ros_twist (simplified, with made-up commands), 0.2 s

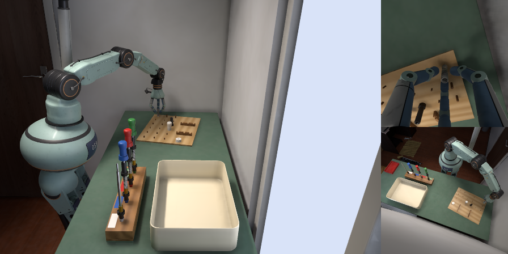R 364 576 55, 0 0 -100, 87 50 0, 26, tips 0 -21 147, 18 11 146, -18 11 147. Base. Camera 525 -1290 776, 3 91 -41, 100 -2 3

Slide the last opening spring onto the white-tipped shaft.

twist: {linear: {x: 0.000, y: 0.000, z: -0.005}, angular: {x: 0.00, y: 0.00, z: 0.00}}
gripper: {position: 0.027}
thumb: {thumb_x: 0.000, thumb_y: 0.000, thumb_z: 0.000}
index: {index_x: 0.000, index_y: 0.000, index_z: 0.000}
middle: {middle_x: 0.000, middle_y: 0.000, middle_z: 0.000}
cmd_vel: {linear: {x: 0.000, y: 0.000}, angular: {z: 0.00}}
